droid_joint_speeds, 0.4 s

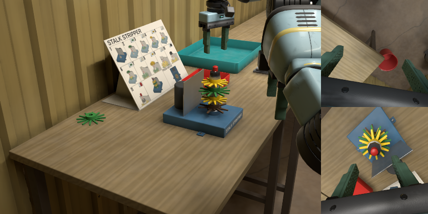R joints -6 140 42 72 128 -94 68, 555 -388 280, 0 0 -100, 78 63 0, 62. L joints 138 18 -67 97 -70 115 -93, 428 57 287, 0 0 -100, 0 100 0, 110. Torso joints 341. Base. Camera 581 824 629, 12 -90 -42, -99 -12 -2

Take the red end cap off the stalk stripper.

[-0.06, -0.10, -0.06, 0.26, -0.08, 0.23, 0.11, 0.67, 0.00, 0.00, 0.00, 0.00, 0.00, 0.00, 0.00, 0.00, 0.000, 0.000, 0.000, 0.000]
